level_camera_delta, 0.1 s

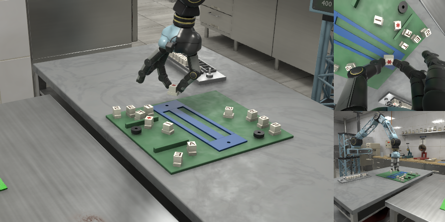R 34 590 1457, -11 99 4, -91 -12 41, 17, tips 0 -22 176, 30 94 176, 0 18 178, -30 102 174. Camera 702, 1 42 91, 100 -2 0

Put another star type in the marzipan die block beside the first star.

R505500567500486500485t500508497i500500500m500488496r500506496
